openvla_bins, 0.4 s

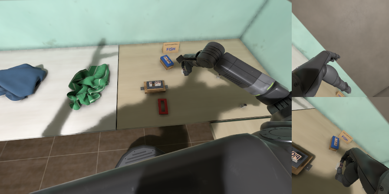R 207 -141 655, -1 50 86, -10 -86 50, 5, tips 18 32 106, 18 60 108, 6 44 63, -10 42 56, -22 42 51. L -358 -159 213, 79 -56 25, 62 73 -31, 96, tips 15 12 123, 21 -106 124, 4 -106 125, -13 -107 122, -28 -104 102. Base. Head -14 57. Camera 1384, 1 -52 -86

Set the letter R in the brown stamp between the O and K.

55 144 119 129 127 126 0 128 128 128 128 128 128 128 128 128 128 128 128 128 128 128 128 128 128 128 128 128 255 128 128 128 128 128 128 128 128 128 128 128 128 128 128 128 128 128 128 128 128
